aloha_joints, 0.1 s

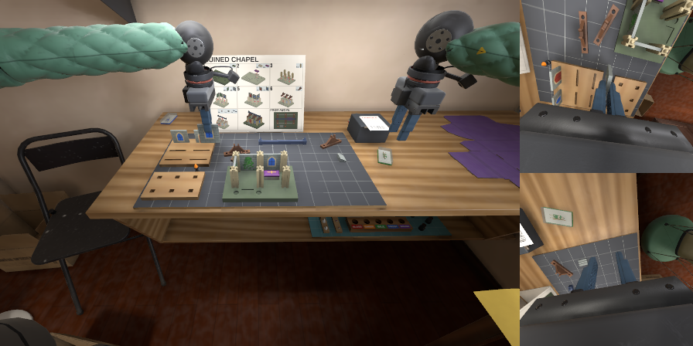R joints 104 51 -90 112 -79 97 -42, 705 -223 183, 1 -1 -100, -97 -23 0, 34. L joints 115 60 -104 119 103 -90 -19, 656 288 162, 1 0 -100, -97 -22 -1, 5. Torso joints 514. Camera 144 20 463, 74 17 -65, 22 -98 0
[2.003, 1.044, -1.819, 2.082, 1.805, -1.571, -0.333, 0.04, 1.806, 0.894, -1.565, 1.959, -1.377, 1.687, -0.726, 0.31, 0.514]

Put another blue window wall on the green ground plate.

[2.023, 0.968, -1.812, 2.114, 1.845, -1.549, -0.233, 0.00, 1.807, 0.894, -1.565, 1.959, -1.377, 1.687, -0.726, 0.31, 0.514]
